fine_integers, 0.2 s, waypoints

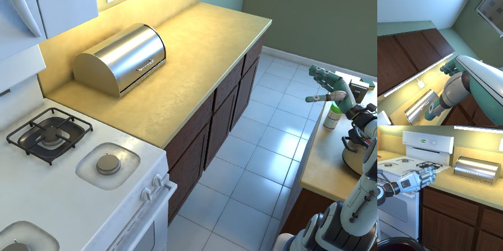R 606 226 255, -19 98 -1, 89 18 42, 114, tips 18 -13 147, 25 124 148, 5 125 149, -15 125 145, -33 123 122. Camera -447 221 838, 68 32 -66, 47 -88 6
60600,22597,25472,-8045,-15738,-13776,11420,1774,-1263,14699,2510,12406,14843,469,12463,14914,-1494,12507,14473,-3342,12295,12239

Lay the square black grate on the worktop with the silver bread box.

60600,22597,25472,-8045,-15738,-13776,11420,1774,-1263,14699,2510,12406,14843,469,12463,14914,-1494,12507,14473,-3342,12295,12239
